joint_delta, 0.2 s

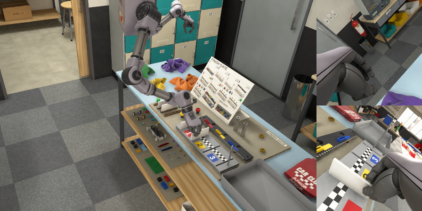R joints -36 37 96 -15 -56 104, 243 -573 78, 6 -5 -100, 32 -95 7, 1, tips 15 39 124, 21 55 125, 5 54 125, -12 43 56, -28 40 50. L joints 9 18 125 16 -96 10, 479 329 325, 0 0 -100, -100 0 0, 17, tips 15 -31 124, 22 -62 126, 5 -63 125, -11 -40 66, -27 -38 59. Torso joints 783. Base. Camera -346 -1838 1203, 23 79 -57, 97 -24 4

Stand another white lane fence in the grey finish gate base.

R505494491496506497499t502516494i499491496m500493496r500500500l500500500 L500500500500500500501t500500500i500500500m500500500r500500499l500500500
